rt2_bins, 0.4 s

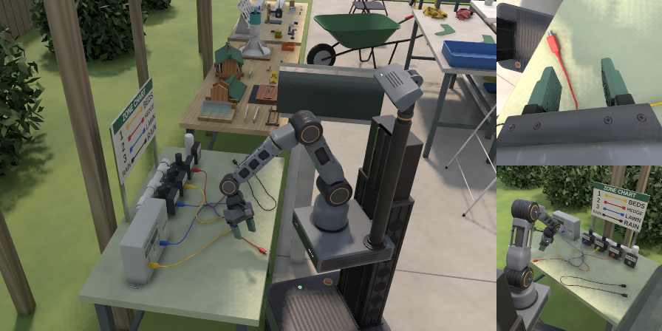R 433 70 913, -20 41 -89, 92 40 -2, 54. Base. Camera 753 1290 2061, -21 -80 -56, -97 25 2

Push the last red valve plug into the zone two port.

0 107 124 117 130 124 155 110 128 128 128
